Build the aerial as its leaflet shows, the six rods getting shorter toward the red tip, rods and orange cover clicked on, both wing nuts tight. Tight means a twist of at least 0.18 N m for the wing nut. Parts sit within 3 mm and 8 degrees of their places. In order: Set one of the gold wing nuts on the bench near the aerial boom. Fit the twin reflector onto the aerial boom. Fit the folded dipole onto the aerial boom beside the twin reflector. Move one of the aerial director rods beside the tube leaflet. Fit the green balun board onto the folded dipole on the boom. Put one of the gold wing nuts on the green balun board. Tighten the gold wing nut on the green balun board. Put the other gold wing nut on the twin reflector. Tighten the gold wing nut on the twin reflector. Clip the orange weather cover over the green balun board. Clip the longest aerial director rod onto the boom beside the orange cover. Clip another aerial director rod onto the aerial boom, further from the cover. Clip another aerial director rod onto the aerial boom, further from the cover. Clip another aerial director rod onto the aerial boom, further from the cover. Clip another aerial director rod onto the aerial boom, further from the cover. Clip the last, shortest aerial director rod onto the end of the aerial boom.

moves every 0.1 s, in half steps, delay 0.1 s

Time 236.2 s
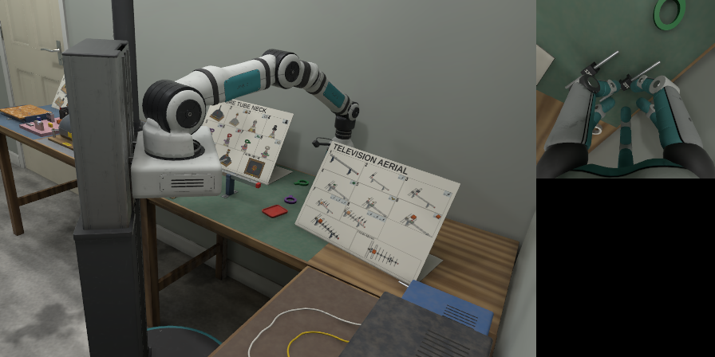C524 R576650614500600500578500563036t500474646i525492647m515521647r485521646l475492647e509545549

R496532499
R498542499
R499542498501498498500
R497534497
R497522497500500500500
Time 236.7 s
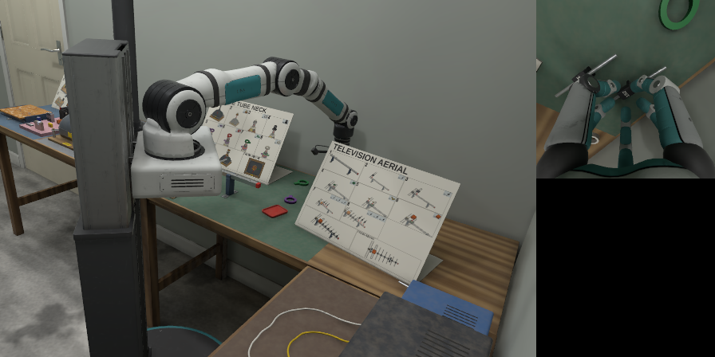C524 R576660614500600500577500564036t500474646i525492647m515521647r485521646l475492647e510552550

R499510498
R499502498
hold
Rt500501500i498501500m499498500r501499500l502501500
Rt500505500i495502500m497496500r502496500l505502500
Rm497496500
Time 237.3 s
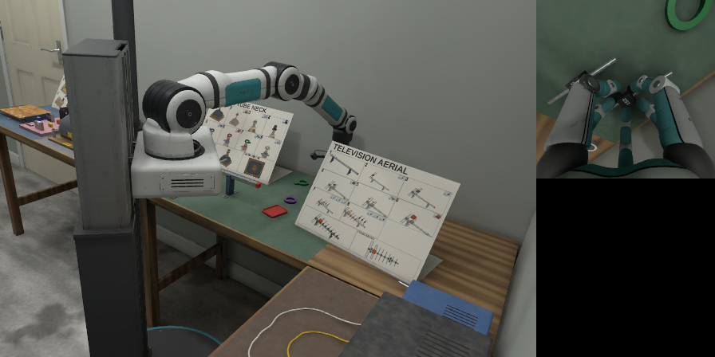C524 R576662614500600500577500563035t500474646i524492647m515521647r485521646l476492647e510554550

Rt500505500i495502500m497496500r503496500l505502500
Rt500505500i495502500m500499500r503496500l506502500
Rt500505500i495502499r500500499l502501499
Rt500505500i499501499r499500499l501501499
Rt500505500
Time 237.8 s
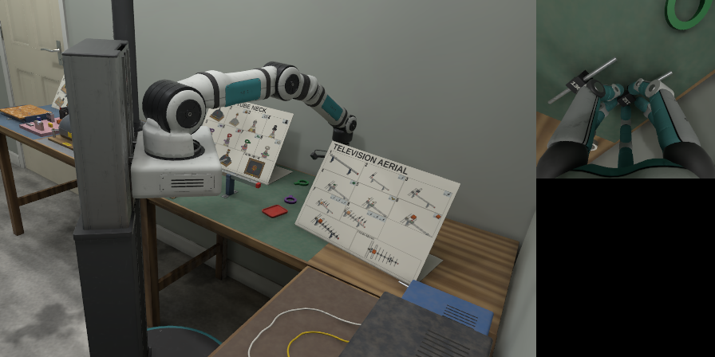C524 R576662614500600500577500563026t500483646i519494647m513519647r487519647l480493648e510554550

Rt500505500
Rt500505500
Rt500505500
Rt500505497i492503496m494492496r504494497l509503496
Rt500515489i477507486m485479485r514481487l524508485
